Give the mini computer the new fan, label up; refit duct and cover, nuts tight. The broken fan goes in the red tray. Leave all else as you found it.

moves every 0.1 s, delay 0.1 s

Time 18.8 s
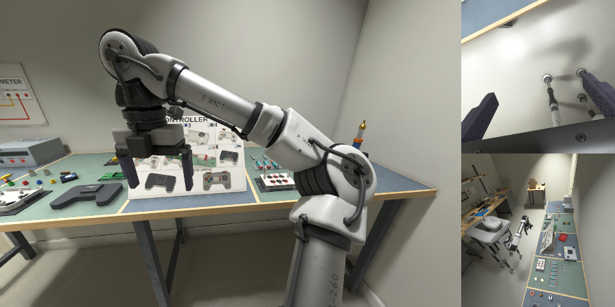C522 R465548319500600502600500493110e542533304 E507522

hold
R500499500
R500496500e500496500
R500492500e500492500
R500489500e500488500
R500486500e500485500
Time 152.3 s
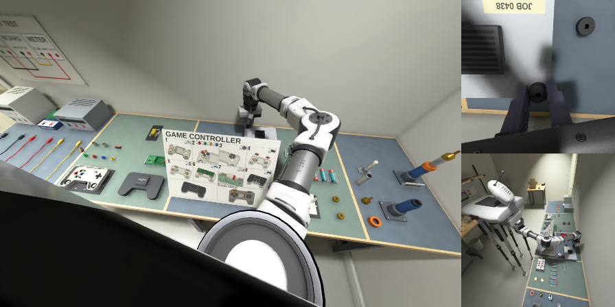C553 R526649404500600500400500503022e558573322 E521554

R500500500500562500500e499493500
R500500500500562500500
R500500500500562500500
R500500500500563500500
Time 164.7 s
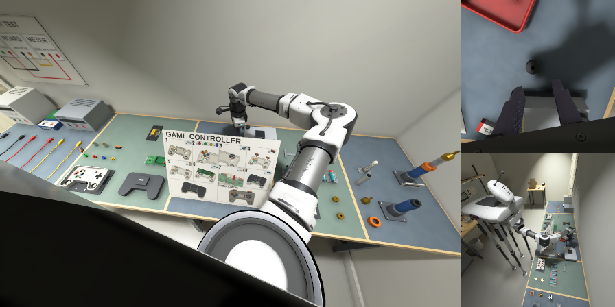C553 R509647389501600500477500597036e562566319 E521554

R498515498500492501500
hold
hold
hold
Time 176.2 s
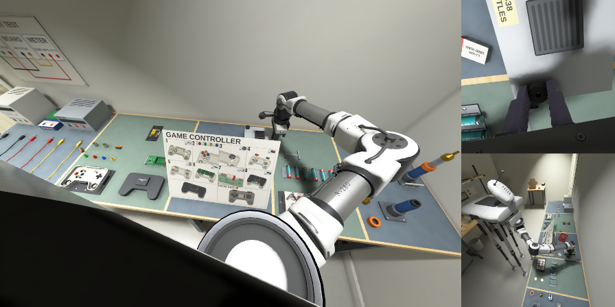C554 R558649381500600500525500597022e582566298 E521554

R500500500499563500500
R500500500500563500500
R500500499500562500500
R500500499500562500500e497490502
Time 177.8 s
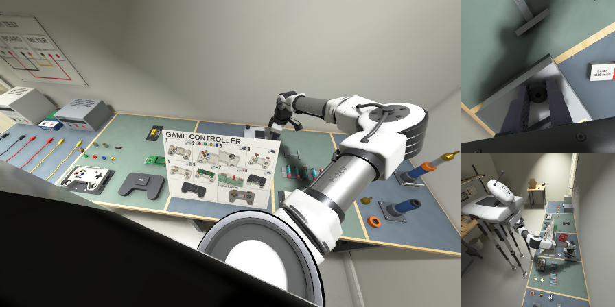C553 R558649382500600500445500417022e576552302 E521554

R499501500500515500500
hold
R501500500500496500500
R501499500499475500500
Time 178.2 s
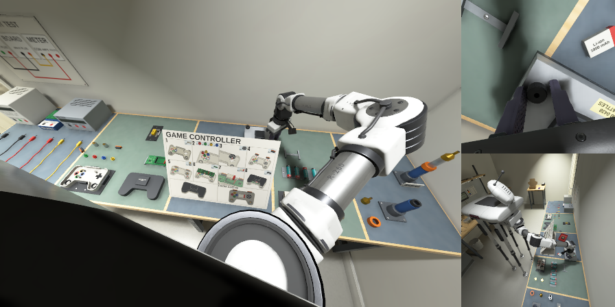C554 R558649381500600500421501439030e575550302 E521554

R500500500500452500500
R500500500500440501500
R500500500500438500500
R500500500501438500500
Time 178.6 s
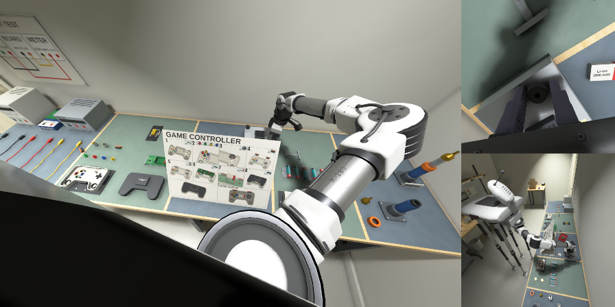C554 R558649381500600500465500406030e577553301 E521554

R500500500500437500500
R501500500500437500500
R500500500500437500500
R500500500501438500500
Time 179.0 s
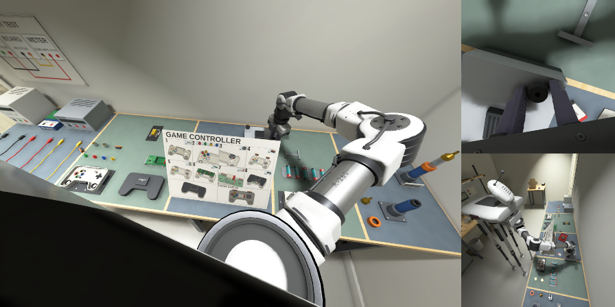C554 R558649381500600500561500420030e579559300 E521554

R500500500501438500500
R500500501500438500500
R500500500500437500500
R499500500500437500500
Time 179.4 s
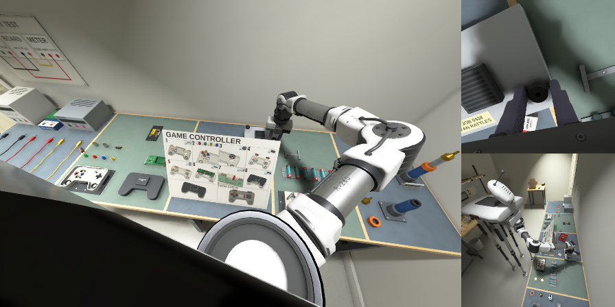C553 R558649381500600500599500486030e581561299 E521554

R500500500500438500500
R500500500500438500500
R500500500500438500500
R500500500501437500500
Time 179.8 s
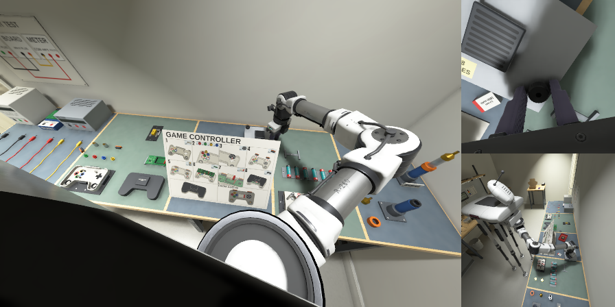C553 R558649381500600500573500569030e582565298 E521554

R500500500500437500500
R500500500500438500500
R500500500500438500500
R501500500500437500500
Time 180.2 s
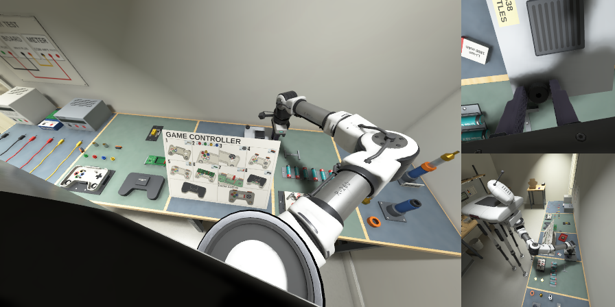C553 R558649381500600500492500600030e582567298 E521554

R500500500500441500482
R500500500500462500500
hold
hold
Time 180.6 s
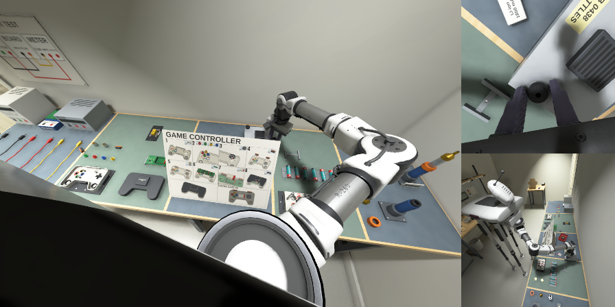C554 R558649381500600500425500566030e583569297 E521554

hold
hold
R500500500500504500500
R500500500500525500500
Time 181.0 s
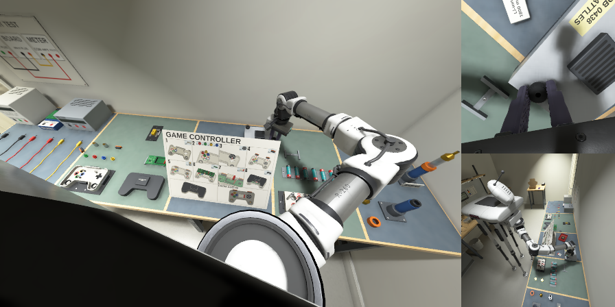C553 R558649381500600500424500565022e583569297 E521554

R500500500500547500500
R500500500500560500500
R500500500500562500500
R500500500500562500500
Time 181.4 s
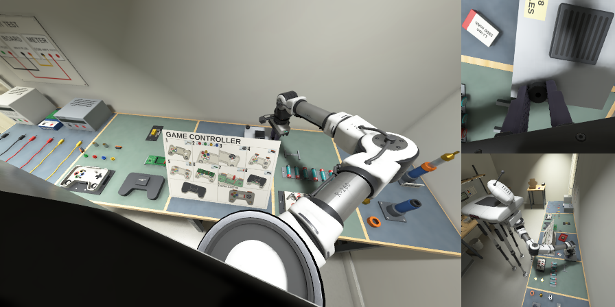C553 R558649381500600500481500598022e582568298 E521554

R500500500500562501500
R500501500500563501500
R500501500499563500500
R500501500499563500500
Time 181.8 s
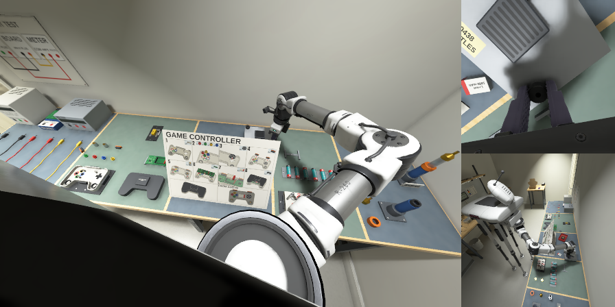C553 R558649381500600500564500577022e582566298 E521554

R500501500500563500500
R500501500500562500500
R500501500500562500500
R500501499500563500500
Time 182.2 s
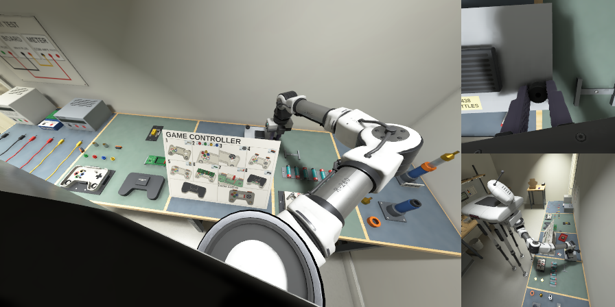C553 R558649382500600500600500498022e581563299 E521554

R500501499500563501500e497489501
R499501499500562501500
R499501499500562500500
R499501499499563500500
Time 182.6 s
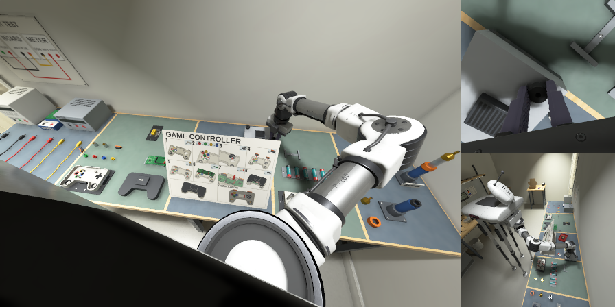C553 R558649381500600500561500420022e579558300 E521554

R499501499499563500500
R499501499499562500500
R499501499499562501500
R499501499499563501500
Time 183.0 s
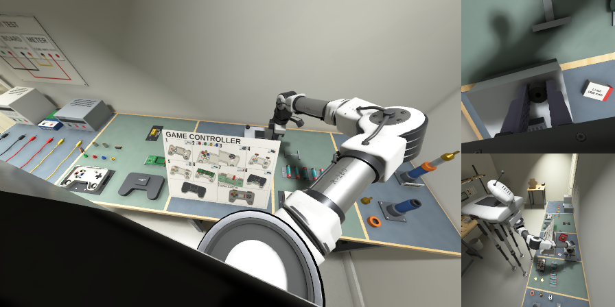C553 R558649382501600500476501403022e577554301 E521554

R499501499499559500510
R499501499499538500509
hold
hold
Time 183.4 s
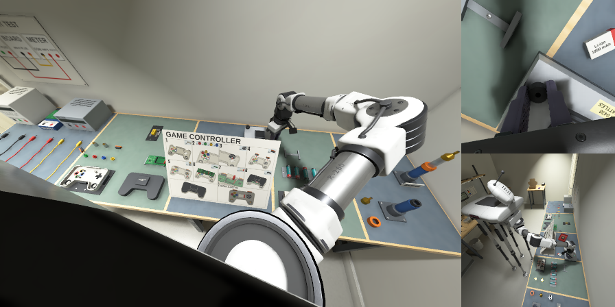C553 R558649381500600500420500440031e575550302 E521554

R500500500500500500500
hold
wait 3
R501500501500475500500
R500500501500450500500
